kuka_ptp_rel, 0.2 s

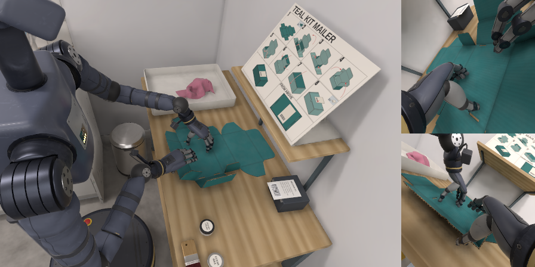R joints 2 15 -55 110 -36 -44 53, 425 59 63, 47 25 -85, 78 32 53, 90, tips 15 -6 125, 21 99 126, 4 100 125, -12 100 122, -28 100 105. L joints 21 33 -34 94 45 -56 -6, 528 164 17, -1 -5 -100, -81 58 -2, 79, tips 15 2 124, 21 -94 125, 4 -91 125, -12 -95 122, -28 -96 107. Torso joints 782. Base. Camera 258 -550 920, 24 64 -73, 96 -27 9

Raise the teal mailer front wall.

R: PTP_REL {A1 1.20, A2 0.02, A3 0.09, A4 0.14, A5 1.62, A6 -0.45, A7 -0.72}
R: GRIP(90.1)
L: GRIP(80.5)
L: SET_thumb({thumb_x 0.8, thumb_y -1.5, thumb_z 0.3})
L: SET_middle({middle_x 0.0, middle_y -1.5, middle_z -0.6})
